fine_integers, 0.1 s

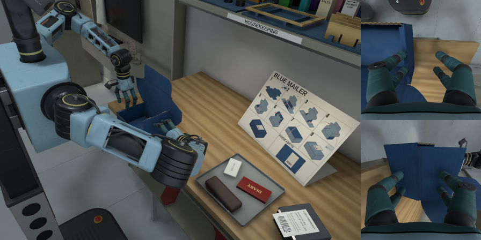R 404 -131 944, -1 95 -32, 0 32 95, 67, tips 19 -41 131, 19 42 131, -19 43 131, -19 -42 131. L 399 148 941, 0 -5 -100, -1 100 -5, 56, tips 19 36 131, 19 -36 131, -19 -36 131, -19 36 131. Base. Camera -59 -806 1642, 51 61 -61, 79 -61 4
40358,-13116,94390,102,-25454,-18192,6703,1897,-4145,13117,1857,4178,13101,-1857,4256,13060,-1857,-4174,13092,39877,14836,94054,-224,31374,-722,5586,1876,3594,13117,1857,-3612,13125,-1857,-3606,13109,-1857,3566,13097,0,0,0

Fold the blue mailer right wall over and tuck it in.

40459,-10750,94491,77,-26784,-16142,6656,1902,-4161,13117,1857,4205,13081,-1857,4302,13035,-1857,-4162,13093,39858,14947,93632,-214,31391,-523,5637,1874,3589,13121,1857,-3657,13196,-1857,-3763,13117,-1857,3558,13104,17,4,0
